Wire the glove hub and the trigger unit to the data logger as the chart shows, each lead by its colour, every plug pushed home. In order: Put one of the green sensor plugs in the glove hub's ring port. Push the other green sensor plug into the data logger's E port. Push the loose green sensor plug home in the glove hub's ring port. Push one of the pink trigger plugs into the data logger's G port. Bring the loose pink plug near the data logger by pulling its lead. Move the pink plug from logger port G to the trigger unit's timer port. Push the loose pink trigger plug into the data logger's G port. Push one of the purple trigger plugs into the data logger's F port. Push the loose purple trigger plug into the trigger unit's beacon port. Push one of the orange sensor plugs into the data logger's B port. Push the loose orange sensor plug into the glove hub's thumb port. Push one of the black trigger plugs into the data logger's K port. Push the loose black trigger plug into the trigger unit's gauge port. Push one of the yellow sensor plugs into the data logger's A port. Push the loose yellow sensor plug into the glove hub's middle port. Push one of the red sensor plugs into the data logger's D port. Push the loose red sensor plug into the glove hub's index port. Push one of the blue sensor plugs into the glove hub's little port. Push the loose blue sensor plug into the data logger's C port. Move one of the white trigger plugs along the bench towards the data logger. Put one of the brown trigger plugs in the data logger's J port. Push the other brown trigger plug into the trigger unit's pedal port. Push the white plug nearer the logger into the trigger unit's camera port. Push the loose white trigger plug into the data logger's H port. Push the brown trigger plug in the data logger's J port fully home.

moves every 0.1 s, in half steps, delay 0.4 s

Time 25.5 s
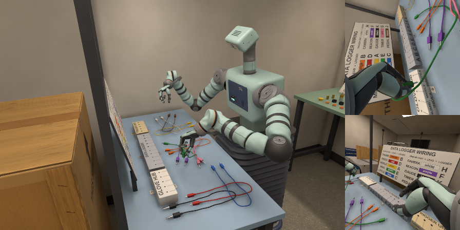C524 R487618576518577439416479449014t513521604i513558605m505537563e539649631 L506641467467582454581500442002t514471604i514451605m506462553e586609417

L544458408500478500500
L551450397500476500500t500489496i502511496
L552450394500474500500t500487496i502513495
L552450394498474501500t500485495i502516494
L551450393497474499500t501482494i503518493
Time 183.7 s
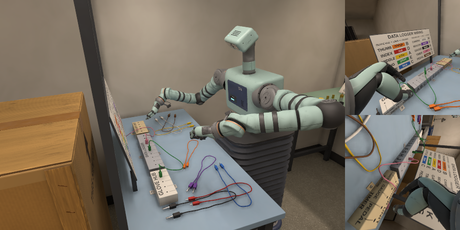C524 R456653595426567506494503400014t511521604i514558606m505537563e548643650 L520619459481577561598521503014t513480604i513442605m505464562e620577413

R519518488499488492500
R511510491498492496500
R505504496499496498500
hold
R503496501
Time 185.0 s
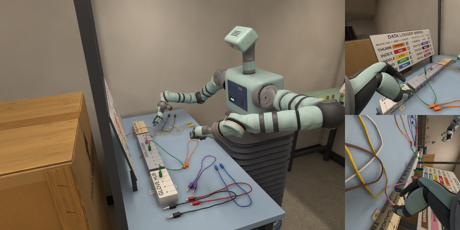C524 R464661589436576490515500401015t512520604i513559606m505537563e548642651 L520619459481577561598521503014t513480604i513442605m505464562e620577413

R486518497
R483518496
R484518498
R486516497
R490512497
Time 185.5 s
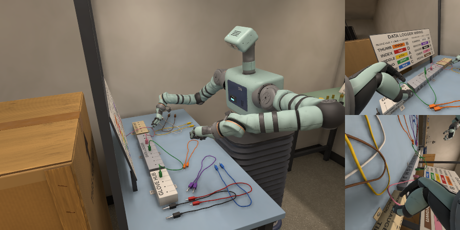C524 R461666588436576490515500401015t512520604i513559606m505537563e546643648 L520619459481577561598521503014t513480604i513442605m505464562e620577413

R494506500
R498500501
hold
hold
Rt500504501i500493500
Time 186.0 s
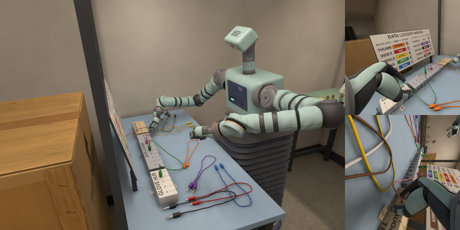C524 R457670587436576490515500401015t512520604i513559606m505537563e544645645 L520619459481577561598521503014t513480604i513442605m505464562e620577414

hold
Rt500504500i500493499
Rt500506500i501493500
Rt501506500i501494500
Ri501495500
Rt500506500i501493500
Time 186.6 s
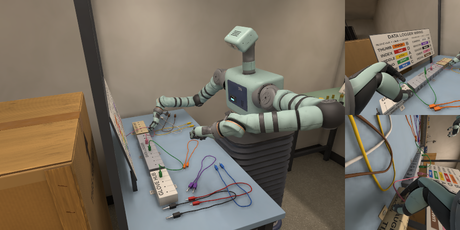C524 R457670587436576490515500401009t512523605i513553606m505537563e544645645 L520619459481577561598521503014t513480604i513442605m505464562e620577413

Rt500506499
Rt499506500
Rt500506500i500498500
Rt500504500
Rt501505498i501494498m500500499
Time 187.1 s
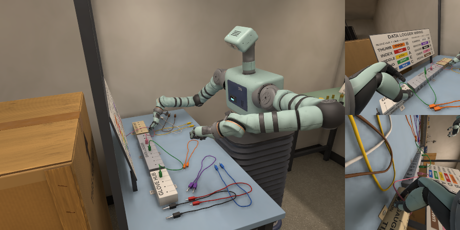C524 R457670587436576490515500401000t513531605i514544606m505537563e544645645 L520619459481577561598521503014t513480604i513442605m505464562e620577413

Ri501494498m500500497
hold
Rt501505498i501495498m500500497
Rm500500498
Rt500506499m500500498
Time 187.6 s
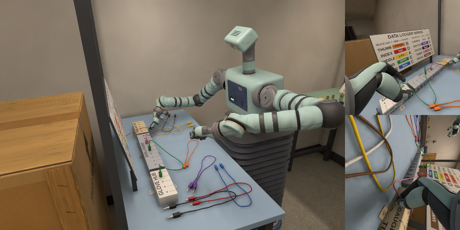C524 R457670587436576490515500401000t513534605i514543605m505537562e544645645 L520619459481577561598521503014t513480604i513442605m505464562e620577413

Rt500505499
hold
R502492499i500496499
R502484499
R502472499i501494498
R503458497t501507497i502491497m500500499e489488505
R505448496m500500498e485484506
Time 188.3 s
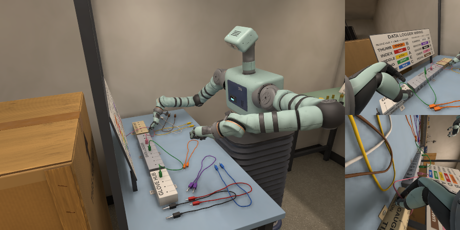C524 R457670587436576490514500401000t512534605i514543605m505537558e544645645 L520619459481577561598521503014t513480604i513442605m505464562e620577413

R505444496t501508497e482478509
R504442494499500498500i500492497m500500498e480474508
R503440492501500497500e475472508
R504438488500500496500m500500498
R501434482500498494500
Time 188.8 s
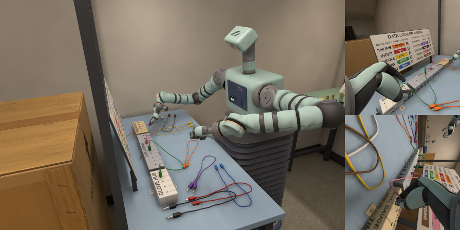C524 R457659586436576491514500401000t512534604i515541605m505537556e541641647 L520619459481577561598521503014t513480604i513442605m505464562e620577413

R500430478501498491500
R500430478501500491500
R500428478501500491500
R499428477503500490500
R499430477503500490500e458454483
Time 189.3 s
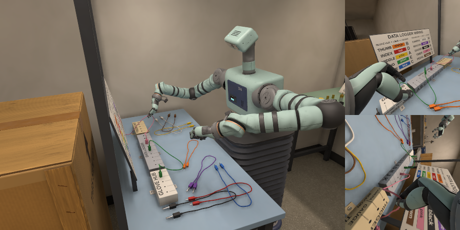C524 R457642582440580491515500401000t512534604i514541605m505537554e532630649 L520619459481577561598521503014t513480604i513442605m505464562e620577413

R502432478500500489500
R501440480499500492500
R502458488500500496500
R502474495
R502488499
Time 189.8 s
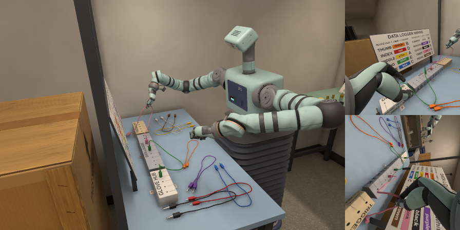C524 R457623575448585493514500401000t512534604i514541605m505537554e521616646 L520619459481577561598521503014t513480604i513442605m505464562e621577414

hold
hold
R502498499499500498500
hold
hold
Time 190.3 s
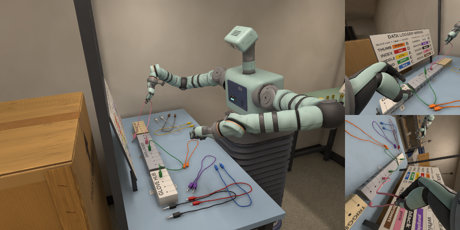C524 R457617573450586493514500401000t512534604i514541605m505537554e518612645 L520619459481577561598521503014t513480604i513442605m505464562e621577414

hold
hold
R502486499
R502474495
R501460487
R499448483
